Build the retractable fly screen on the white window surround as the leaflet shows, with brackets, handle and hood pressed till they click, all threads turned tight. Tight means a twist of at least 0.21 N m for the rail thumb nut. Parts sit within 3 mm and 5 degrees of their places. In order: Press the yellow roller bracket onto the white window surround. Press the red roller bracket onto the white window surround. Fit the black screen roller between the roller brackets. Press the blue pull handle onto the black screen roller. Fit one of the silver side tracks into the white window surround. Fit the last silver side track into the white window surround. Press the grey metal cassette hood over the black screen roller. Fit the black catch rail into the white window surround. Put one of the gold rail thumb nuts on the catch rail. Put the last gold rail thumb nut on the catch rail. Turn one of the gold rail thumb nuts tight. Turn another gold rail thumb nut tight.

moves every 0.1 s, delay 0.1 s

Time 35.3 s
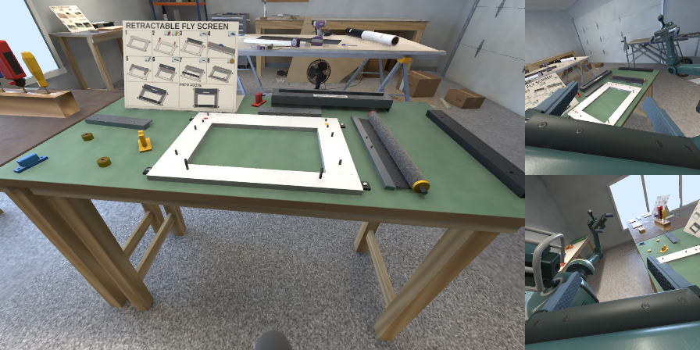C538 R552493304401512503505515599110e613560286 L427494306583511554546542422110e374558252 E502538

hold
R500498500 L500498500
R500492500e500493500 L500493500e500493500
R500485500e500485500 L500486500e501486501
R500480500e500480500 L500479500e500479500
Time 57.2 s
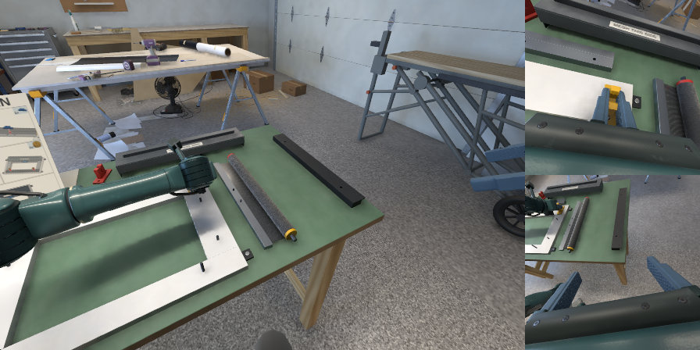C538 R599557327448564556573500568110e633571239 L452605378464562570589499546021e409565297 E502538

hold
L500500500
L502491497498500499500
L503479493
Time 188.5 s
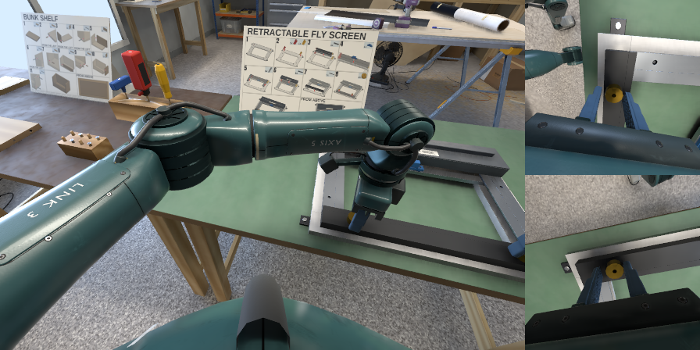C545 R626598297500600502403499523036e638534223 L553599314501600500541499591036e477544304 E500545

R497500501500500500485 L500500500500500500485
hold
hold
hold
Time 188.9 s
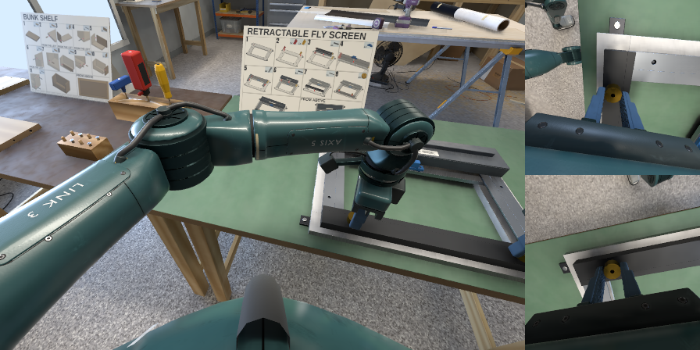C545 R625598297500600502403499523026e638534223 L553599314501600500541499591026e477544304 E500545

R500500500500502500500 L499500499500502500500
R500500500500519500493 L499500499500519500494
R500500499500541500504 L499500499500541500500
R500500499499552501500 L500500499501552500500
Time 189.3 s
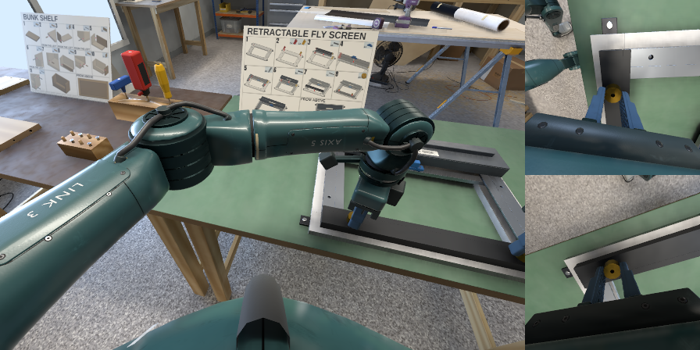C545 R625598297500600502415499552025e638533223 L553599314501600500567499574025e477544304 E500545

R499500500499554501500 L500500499501554500500
R499500500499554501500e501504500 L500500500501555500500
R499500500499554501500 L501500500501555499500
R499500500499554501500 L502500500501554499500
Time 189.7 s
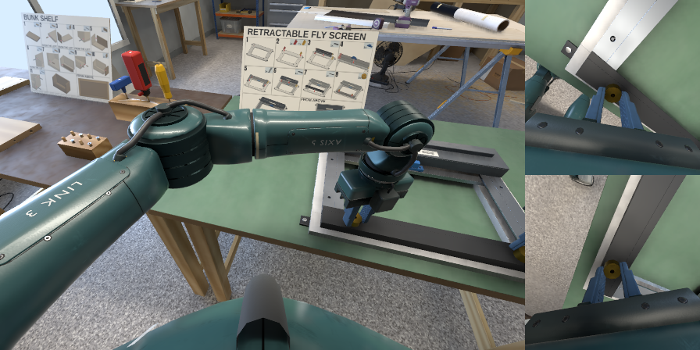C545 R625598297500600502481498598025e639535223 L552600314500600500600500500025e477543304 E500545

R499500501499554501500 L502500500501554499500
R498500501500554501500 L503500500501554499500
R498500501500554501500 L503500500500555499500
R499500502500554501500 L504500500500555498500
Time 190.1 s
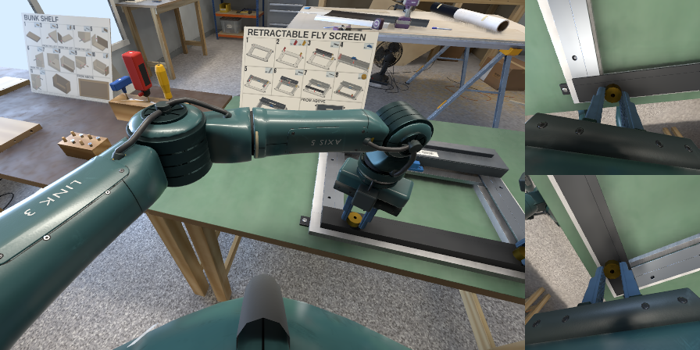C545 R625598297500600501560499580025e639534223 L552600314500600500568500426025e477542304 E500545

R499500502500554501500 L505500499500554498500
R499500502500554501500e500502502 L505500499500555498500
R499500503500554501500 L505500498500555498500
R500500503500554501500 L505500498500555498500
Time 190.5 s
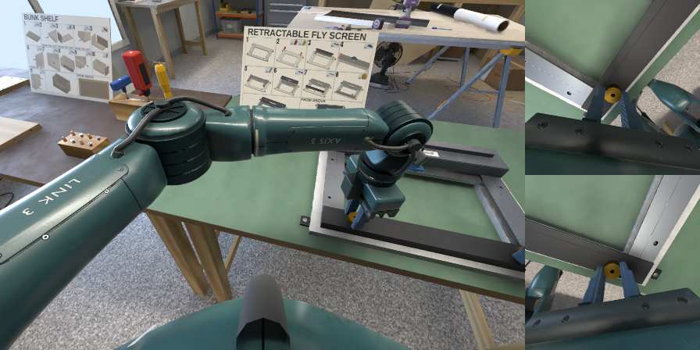C545 R625598297501600501598499520025e639533223 L552599314499600501501501400025e477542304 E500545

R500500503501555501500 L505500497499555498500
R500500503501555501500e500501501 L505500496499555498500
R501500503501554501500 L505500496499555498500
R501500503501554501500 L505500495499555499500
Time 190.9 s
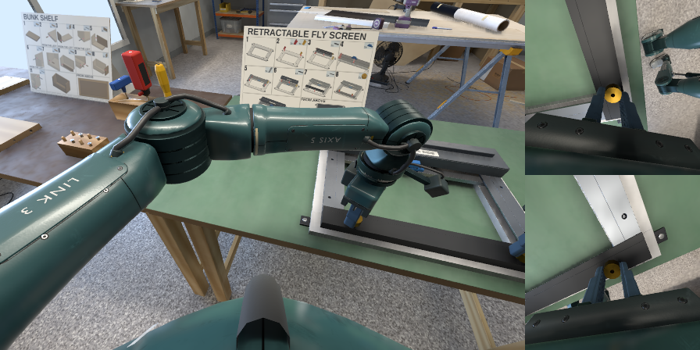C545 R625598297500600501574501432025e639533223 L552600315500600501420501440025e477541304 E500545

R501500503500554500500 L504500495499555499500
R502500502500554500500e501503499 L504500495499555499500
R502500502500554500500 L503500494499555499500
R502500502500555500500 L503500494499555499500
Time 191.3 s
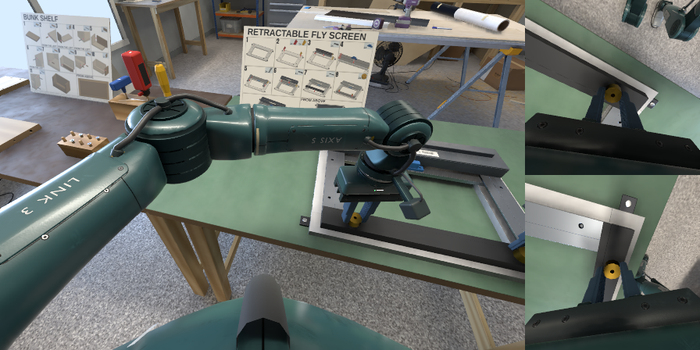C545 R624598297499600501500501400025e639534223 L552600315501600501402500519025e477541304 E500545

R502500501500555500500 L502500494499555500500
R502500501500555500500 L501500494499555500500
R502500500499553500500 L501500495499553500500
R502500500499536501500 L500500495499536500500
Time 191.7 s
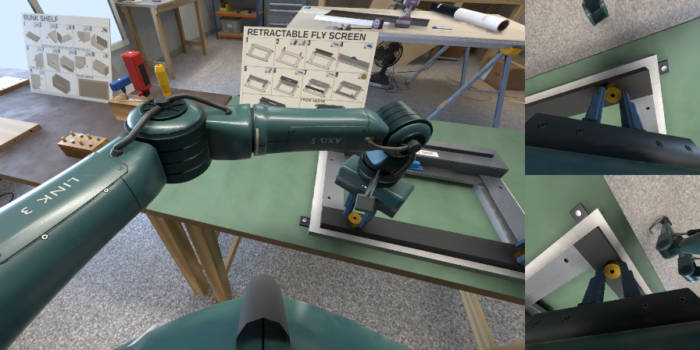C545 R624598297500600502426501433025e639534223 L553600315501600501448500585025e477541304 E500545

R502500500500514500500 L500500496499514500500
R501500500500503500500
hold
L500500500500500500500
hold
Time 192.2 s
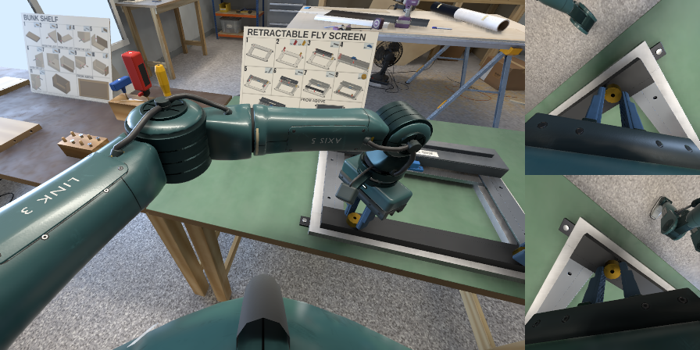C545 R625598297500600502418501443025e639534223 L553600315502600501459500591025e477541304 E500545

hold
hold
R501500500500500500511 L500500500500500500511
hold
hold
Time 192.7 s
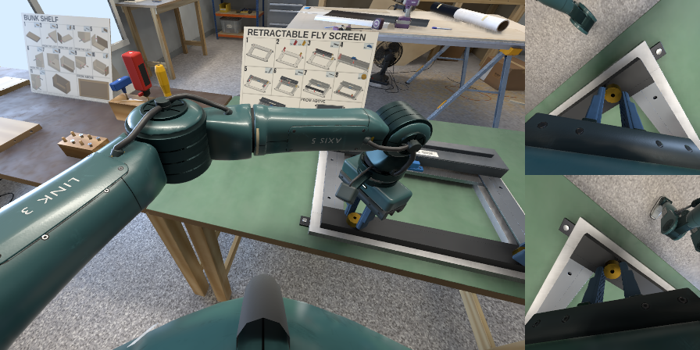C545 R625598297500600502418501443031e639534223 L553600315502600501459500591025e477541304 E500545

hold
hold
hold
R500500500500499500500 L500500500500499500500
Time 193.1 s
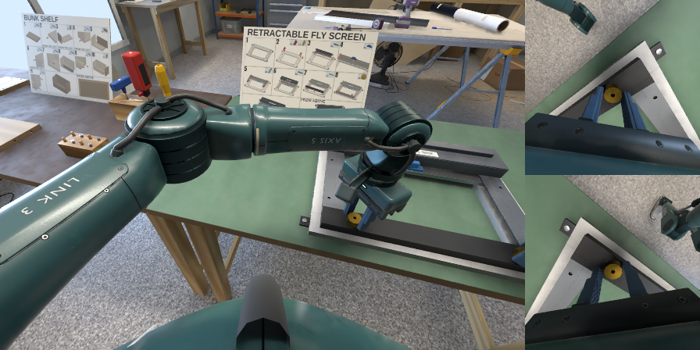C545 R625599297500600502418501443036e639534223 L553600315502600501459500591036e477541304 E500545

R500500500500485500500 L500500498499485500500
R500500500501463500500 L500500497499463501500
R500500500501450500500 L500500497499450501500
R500500499501446499500 L500499499500446500500
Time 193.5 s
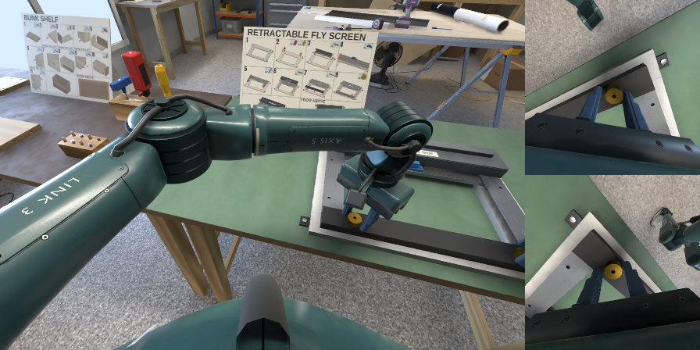C545 R625598297499600502445501416036e639533223 L553600314501600500428500570036e477541304 E500545

R500500500501446499500 L500499500500446500500
R500500500500446499500 L500500500499446500500
R500500500500446500500e501503499 L500500500499446500500
R500500500501445500500 L500500500500445500500
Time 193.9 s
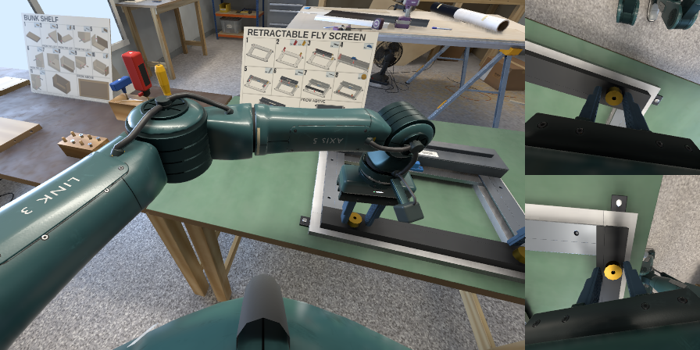C545 R625599297500600501525501403036e639534223 L553600314501600500400501494036e477541304 E500545

R500500500501446499500 L500501500500445500500
R500500500501446499500 L500500500499446500500e498505500
R500500500501446500500 L499500500499446500500
R500500500501446500500 L500500500500446500500
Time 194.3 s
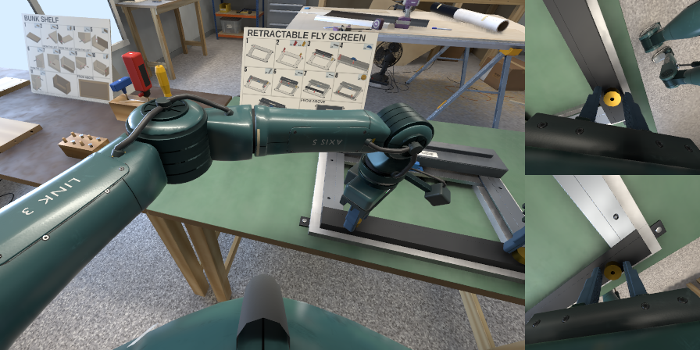C545 R625599297500600502589501454036e639534223 L553600314501600500438501422036e477542304 E500545

R500500500500446499500 L500500500500446500500
R500500500500446499500 L500500500500446500500
R500500500501446500500 L500500500499446500500
R500500500501446500500e500502499 L500500500499446500500
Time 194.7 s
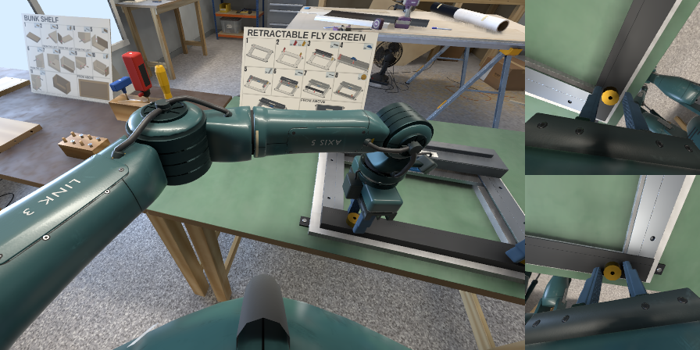C545 R625599297500600501594500534036e639533223 L553600314501600501516500401036e477542304 E500545

R500500500501445500500 L500500500499445500500
R500500500501445500500 L500500500500446501500
R501500500500446499500 L500500500500446501500
R500500500500446499500 L500500500500446500500
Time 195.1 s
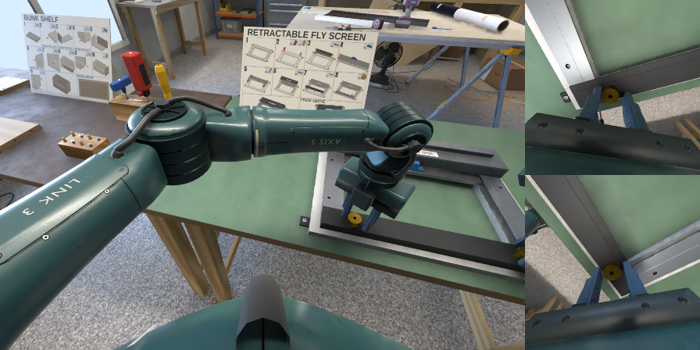C545 R625599297499600502537498593036e639533223 L553600314501600500584500446036e477542304 E500545

R500500500501446500500 L500500500499446500500
R500500500501446500500e500503500 L500500500499446500500
R500500500501446499500 L500500500500446500500
R500500500500446499500 L500500500500446500500
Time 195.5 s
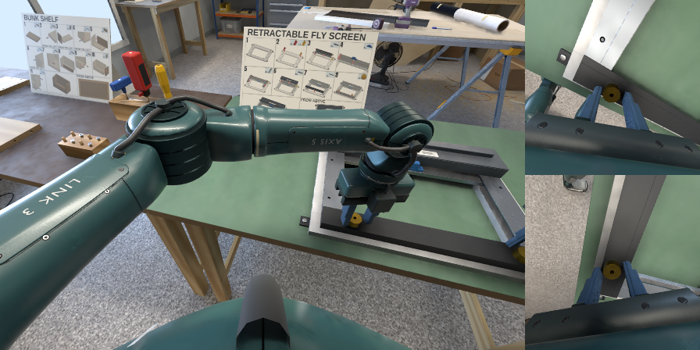C545 R625598297500600502466498594036e639533223 L553600314501600500599499516036e477542304 E500545

R500500500500446500500 L500500500499446500500e500503500
R500500500500446500500 L500500500499446500500
R500500500501460500500 L500500500499460501500
R500500500500482500500 L500500500500482501500
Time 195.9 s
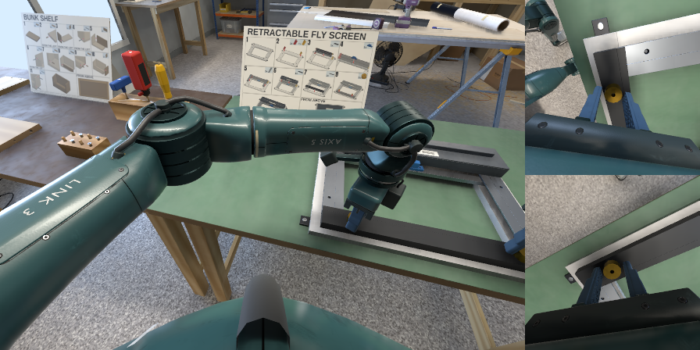C545 R625598297500600502405499531036e638533223 L553600314501600500549499587036e477542304 E500545

L500500500500496500500
hold
R500500500500501500485 L500500500500501500485
hold
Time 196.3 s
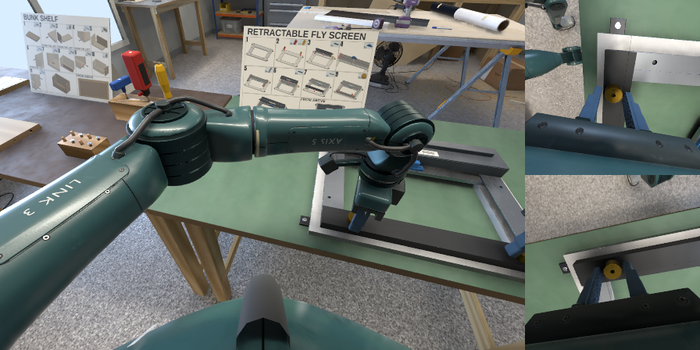C545 R625598297499600501403499523036e639533224 L553600314501600500541499591036e477542304 E500545

L500500500500500500500
hold
hold
R500500500500514500493 L499500499500515500494
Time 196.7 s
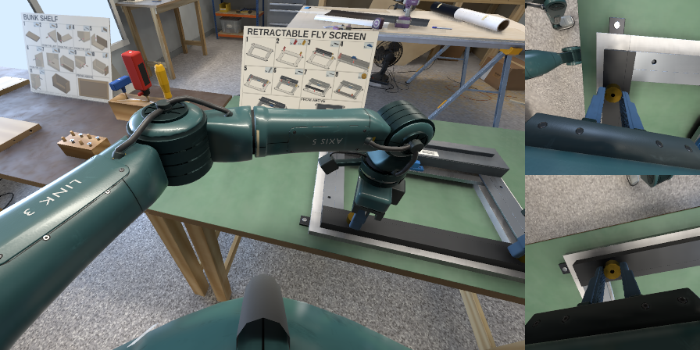C545 R625598297499600501403499524026e639533223 L553600314501600501541499591025e477542304 E500545

R500500500500537500504 L499500499500537500500
R500500500500550500500 L499500499500550500500
R500500500499554500500 L500500499500554500500
R499500500499554501500 L500500500501554500500
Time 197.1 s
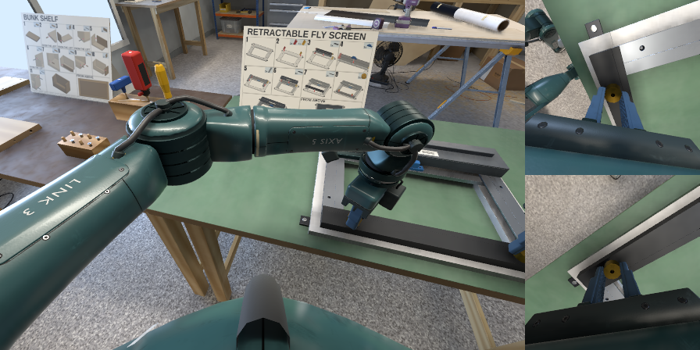C545 R625598297500600502431498573025e638533223 L553600314501600500584499554025e477542304 E500545

R499500500499554501500e501503499 L501500500501555499500
R499500500499554501500 L501500501501555499500
R499500501499554501500 L502500501501555499500
R499500501499555501500 L503500501501555499500
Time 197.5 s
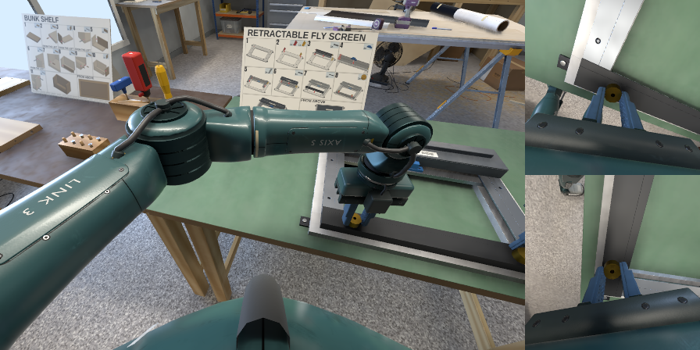C545 R625599297500600502508498600025e639534223 L552600314500600500596500474025e477542305 E500545

R499500501499554501500 L504500500501554499500
R499500502500554501500 L504500500501554498500
R499500502500554501500 L505500500500555498500
R499500502500554501500e500502502 L505500499500555498500
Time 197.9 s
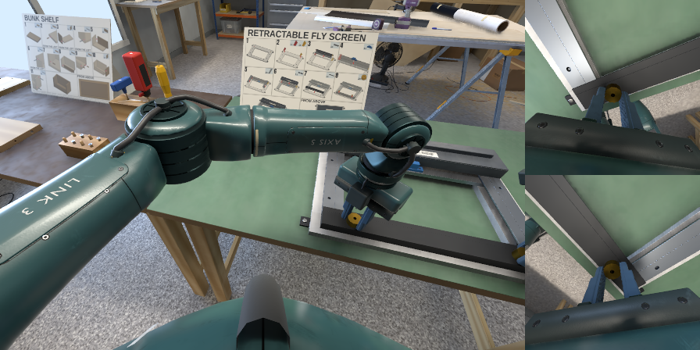C545 R625599297500600502579499561025e639533223 L552600314500600500546500411025e477541305 E500545

R499500502500555501500 L505500499500555498500
R500500503500554501500 L506500498500555498500
R500500503500554501500 L506500497500555498500
R500500503500554501500 L506500497500554498500
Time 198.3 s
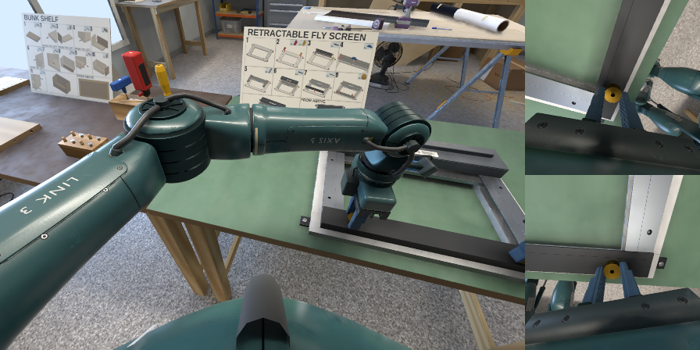C545 R625599297500600501598500483025e639533223 L552600315500600501465501406025e477541304 E500545

R501500503500555501500e501503499 L505500496499555498500
R501500503501555501500 L505500495499555499500
R501500502501554500500 L505500495499555499500
R502500502500554500500 L504500494499555499500
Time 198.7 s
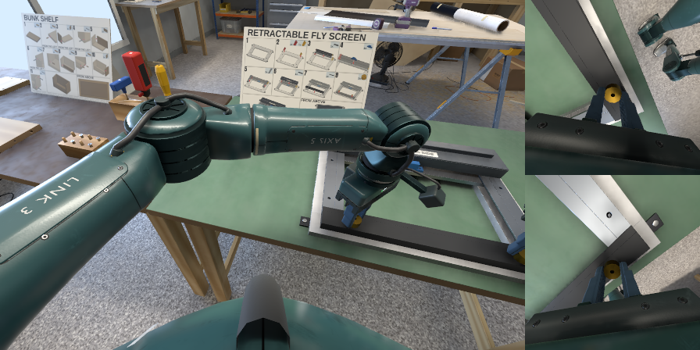C545 R625599297499600501553501415025e639534223 L552600315500600501407500463025e477541304 E500545

R502500502500554500500 L503500494499555499500
R502500502500554500500 L503500494499555499500
R502500501500555500500 L502500494499555500500
R502500501499555500500e501503499 L501500494499555500500
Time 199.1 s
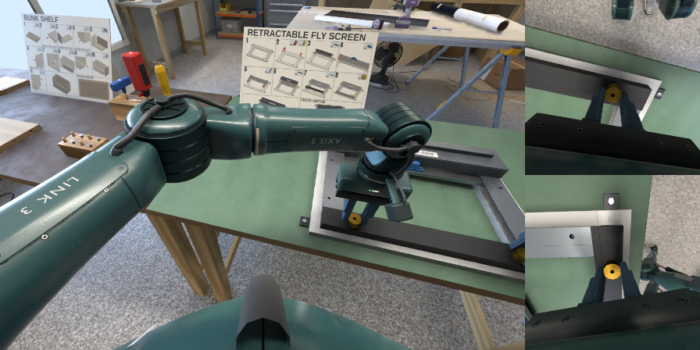C545 R624599297499600502473502404025e639533223 L553600315501600502411500545025e477541304 E500545

R502500501499554500500 L501500494499554500500
R502500500499540500500 L500500495499540501500
R501499500500517500500 L500500495499518501500
R501499500500504500500
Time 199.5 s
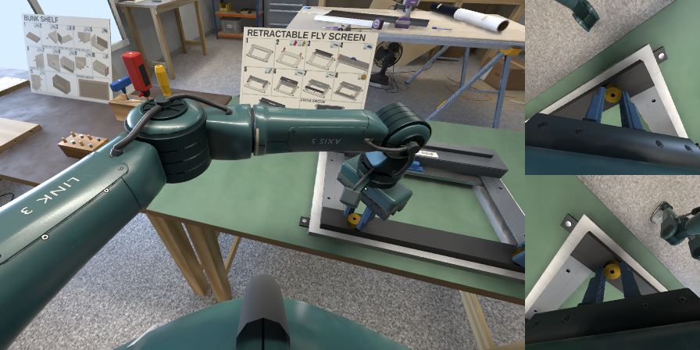C545 R625599297500600502420501439025e639534223 L553601315502600501455500589025e477541304 E500545

hold
L500500499500500500500
hold
hold
hold
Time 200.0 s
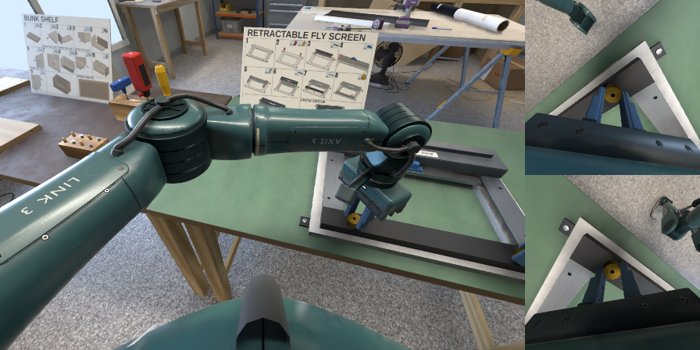C545 R625599297500600502418501442025e639534223 L553601315501600501459500591025e477541304 E500545

hold
L500500500500500500500
hold
hold
hold
R501499500500500500511 L500500500500500500511
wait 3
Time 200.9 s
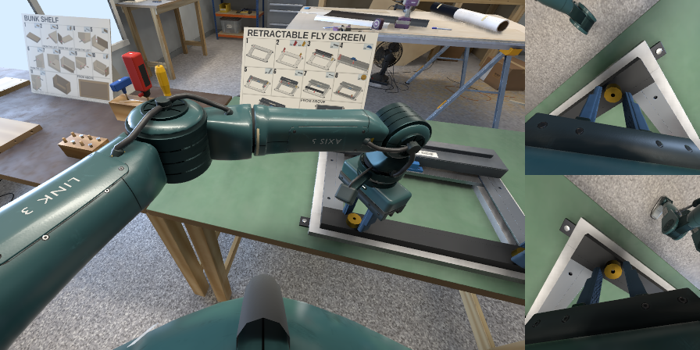C545 R625599297500600502418501443036e639534223 L553601315501600501459500591036e477541304 E500545

R500501500500493500500 L500500499499492500500
R500501500500472500500 L500500498499471500500
R500500500500453500500 L500500497499454501500
R500500500501447500500 L499500498499448501500
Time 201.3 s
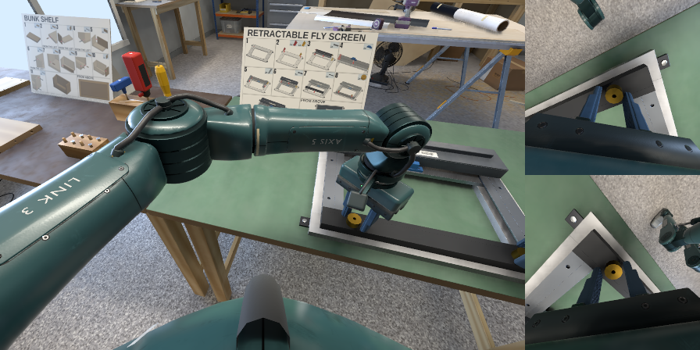C545 R625599297500600501447501415036e639534224 L553601314501600500427501568036e477541304 E500545

R500500500501446500500 L500500499500446500500
R499500500501446499500 L500500500500445500500
R499500500501446499500 L500500500499445500500
R500500500501445500500e500502500 L500500500499446500500
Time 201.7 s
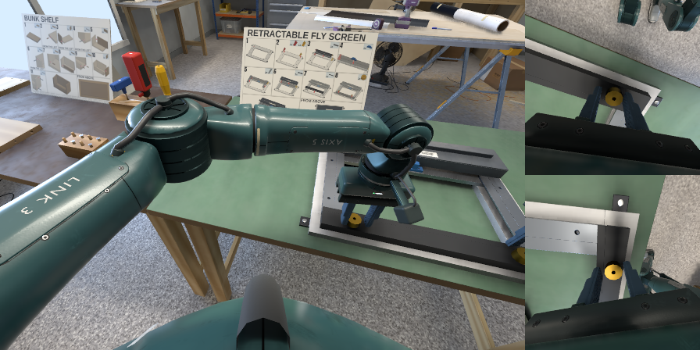C545 R625599297500600502527502404036e639533224 L553601314501600500400501491036e477541304 E500545

R501500500501446500500 L500499500500446500500
R500500500501446499500 L500499500500446500500
R500500500501446499500 L500500501500446500500
R500500500500445499500 L500500501499445500500
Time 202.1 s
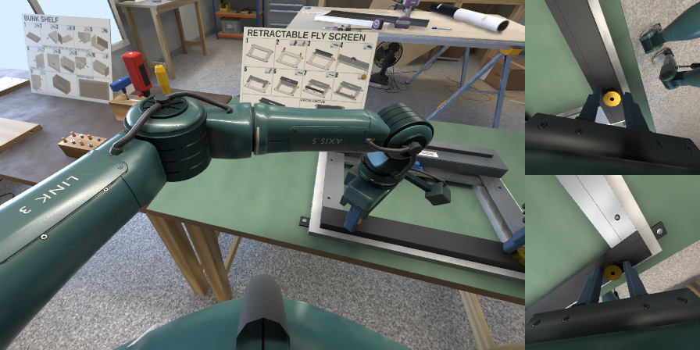C545 R625599297500600502589501455036e639533223 L553600314501600501439501421036e477540304 E500545

R500500500500446499500e500502501 L500500500499446500500e500505499
R500500500501446500500 L500500500499446500500
R500500500501446500500 L500500500500446500500
R500500500500445500500 L500500499500445500500
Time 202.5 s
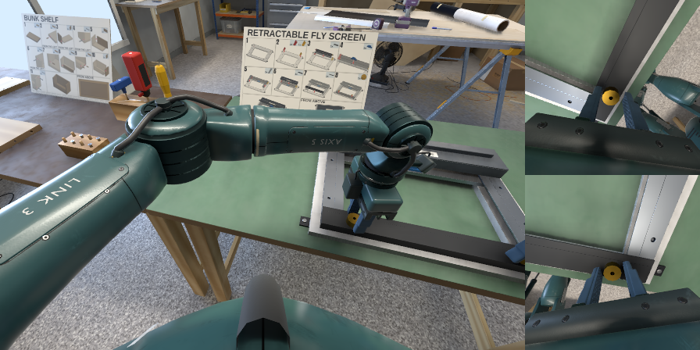C545 R625599297500600502593500536036e639533223 L553600314501600500518500402036e477541304 E500545

R500500500500445500500 L500500499499445500500
R500500500501446500500e500501500 L500500500499446500500
R500499500501446499500 L500500500499446501500
R500500499501446499500 L500500500499446501500
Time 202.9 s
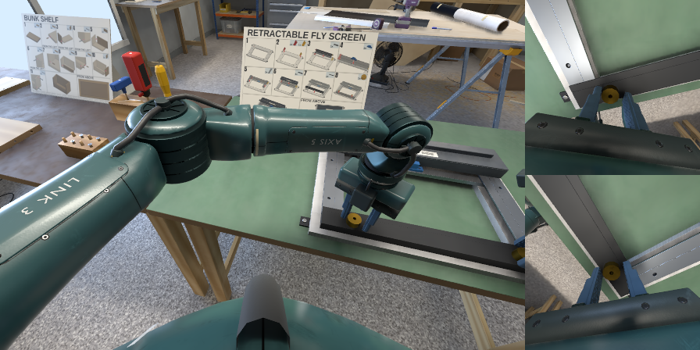C545 R625599297500600502536498593036e639533224 L553600314501600500585499448036e477541304 E500545

R500500499501446500500 L500500500500446500500
R500500500501445500500e500503500 L500500500500445500500
R500500501500445499500 L500500500499446500500
R500500501500446499500 L500500500499446500500
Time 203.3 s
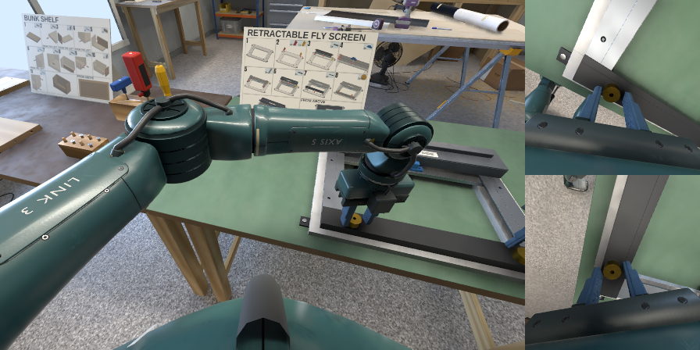C545 R625599297500600502464498593036e639533223 L553600314501600500598499518036e477541304 E500545

R500500500500446500500 L500500500500446501500
R500500499501446500500 L500500500500446501500
R500500499501453500500 L500500500499452500500
R500500500500474500500 L500500500499473500500
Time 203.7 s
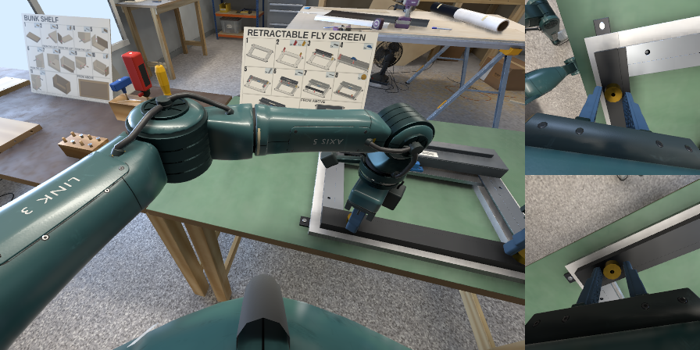C545 R625599297499600502405499530036e638533223 L553600314501600500547499588036e477541304 E500545

R500500501500492500500 L500500500500492500500
hold
hold
R500500500500500500485 L499500500500500500485
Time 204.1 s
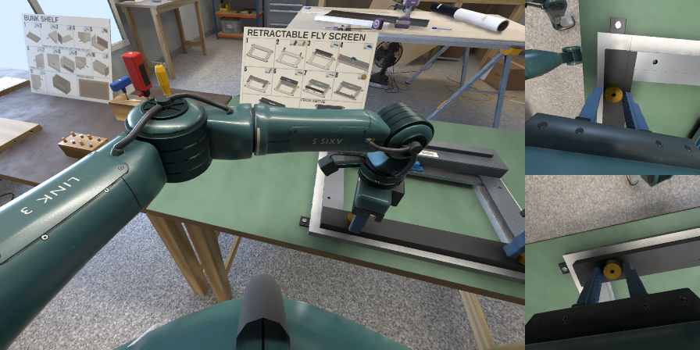C545 R625599297499600502403499523036e639533223 L553600314501600500541499591036e477541304 E500545

hold
L500500500
hold
hold
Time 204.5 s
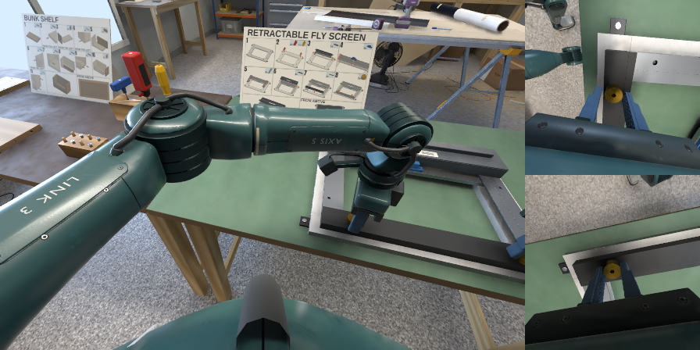C545 R625599297499600502403499523026e639533223 L553600314501600500541499591036e477541304 E500545

R500500500500500500493
R500500500500500500504
hold
R500500500500507500500 L500500499500507500500
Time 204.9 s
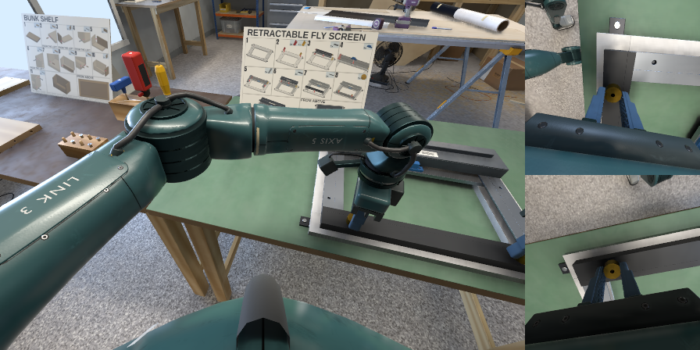C545 R625599297499600502403499523025e639533223 L553600314501600500541499591025e477541304 E500545

R500500500500528500500 L500500499500528500494
R500500500499546500500e501503499 L500500499500547500500
R500500500499553500500 L500500499500553500500
R499500500499554501500 L500500500501554500500
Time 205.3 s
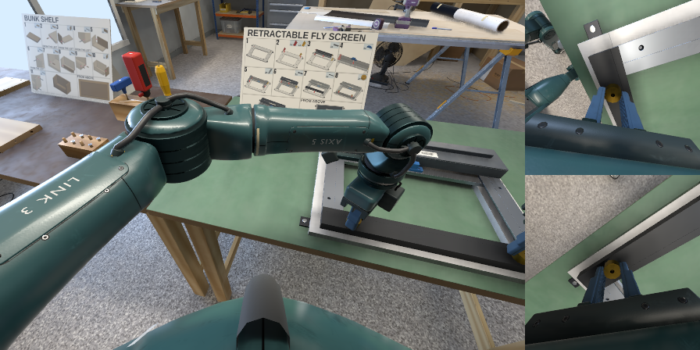C545 R625599297500600502433498574025e639534223 L552601314501600500585499553025e477541304 E500545

R499500500499554501500 L501500500501555500500
R499500500499554501500 L501500500501555499500
R499500501499555501500 L502500500501554499500
R499500501499554501500 L503500500501554499500
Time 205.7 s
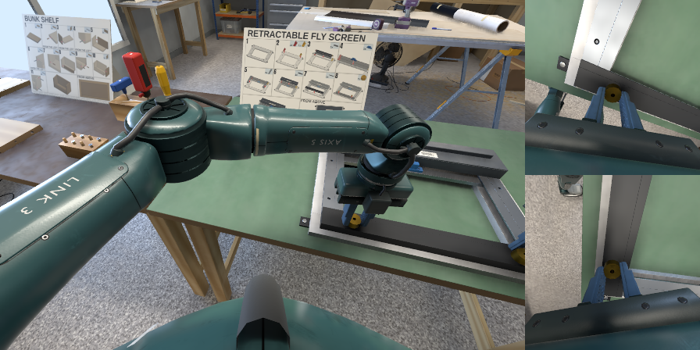C545 R625599297500600502510498599025e639533223 L552601314500600500596500472025e477541304 E500545

R499500501500554501500e500503500 L503500500500555499500
R499500502500554501500 L504500500500555499500
R499500502500554501500 L504500500500554498500
R499500502500554501500 L505500499500555498500
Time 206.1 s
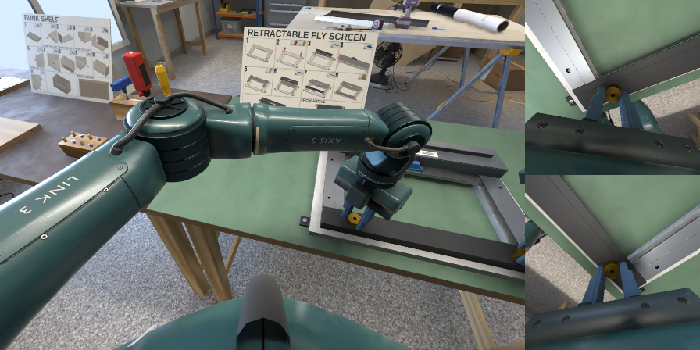C545 R625599297500600502581499559025e639533223 L552600314500600500544500410025e477540305 E500545

R499500502500554501500 L505500499500555498500
R500500503500554501500 L505500498500555498500
R500500503500555502500 L506500498500555498500
R500500503500555501500e501503500 L506500497500554498500
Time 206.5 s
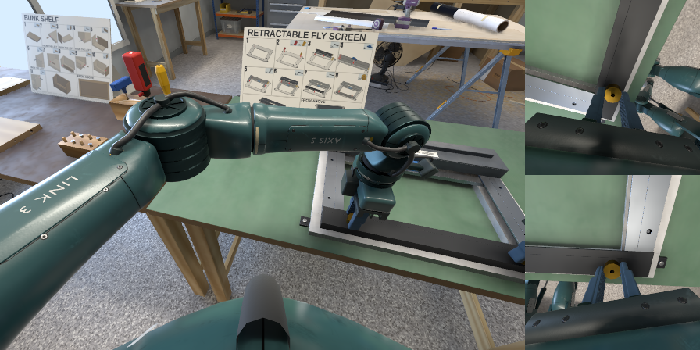C545 R625599297500600501598500480025e639533223 L552600315500600501463501407025e477540304 E500545

R501500503501555501500 L505500496500555498500
R501500503501554501500 L505500496499555499500
R501500503500554500500 L505500495499555499500
R501500502500554500500 L504500495499555499500
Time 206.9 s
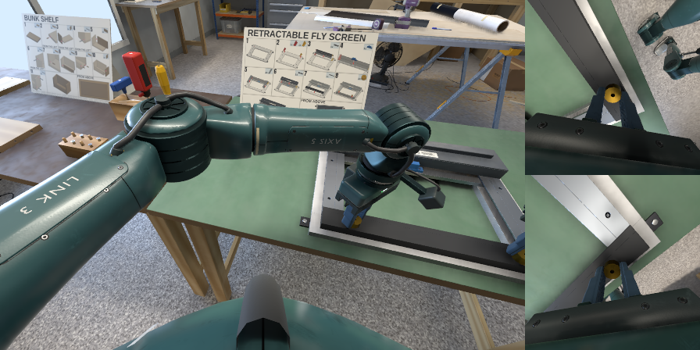C545 R625599297500600501551501414025e639534223 L552601315500600501406501465025e477540304 E500545

R502500502500555500500 L504500495499556499500
R502500502500554500500 L503500495499555499500
R502500501500555500500e500502501 L502500494499555500500
R502500501500555500500 L502500495499555500500
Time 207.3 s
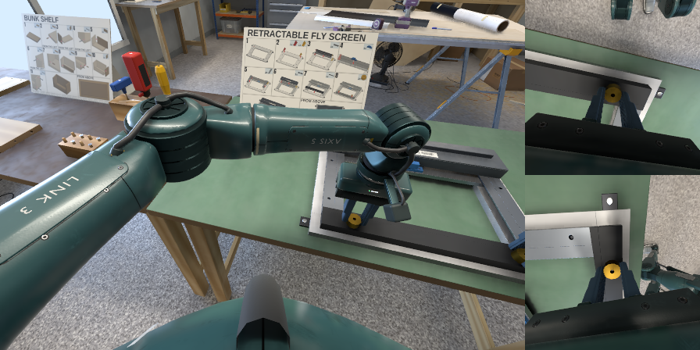C545 R624599297500600502481501402025e639533223 L552601315501600501407500537025e477540304 E500545

R502500501499554501500 L501500495499555500500
R502500500499547501500 L501500495499547500500
R502500500500527500500 L500500496499527500500
L500500496
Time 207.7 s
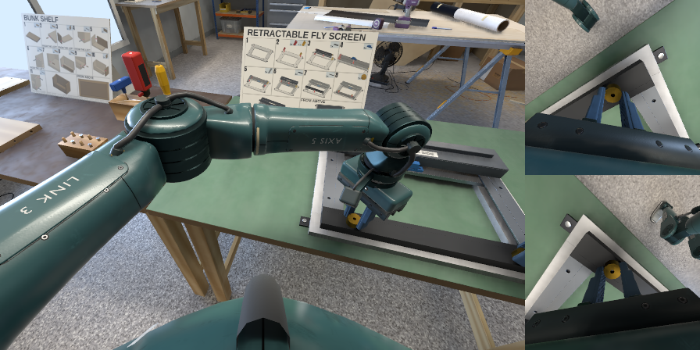C545 R625599297499600502420501440025e639533223 L553601314501600501456500590025e477541304 E500545

R501500500500501500500
hold
L500500500500500500500
hold
hold
